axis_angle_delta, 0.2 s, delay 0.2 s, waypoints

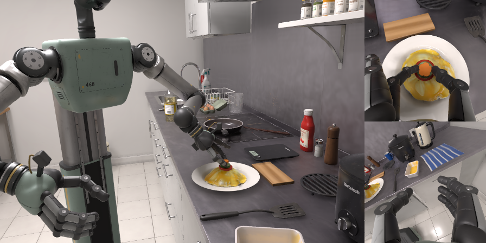R 661 -344 226, 63 64 -44, 59 -76 -25, 53, tips 0 -36 145, 23 34 147, 0 35 147, -23 35 146. L 492 287 81, 54 39 -75, 56 -83 -3, 24, tips 0 22 145, 23 -96 135, 0 -20 147, -23 -99 133. Base. Camera 1161 -569 531, -70 67 -25, 70 71 -5

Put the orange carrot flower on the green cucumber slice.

right position: 0.0 0.0 0.0; gripper: 5.4; thumb: 0.0 0.1 0.0; index: 0.0 0.0 0.0; middle: 0.0 0.0 0.0; ring: 0.0 0.1 -0.1
left position: 0.0 0.0 0.0; gripper: 3.3; thumb: 0.0 0.4 0.0; index: 0.0 -0.6 -0.6; middle: 0.0 -0.5 0.0; ring: 0.0 -0.4 -0.4
base: 0.0 0.0 0.0
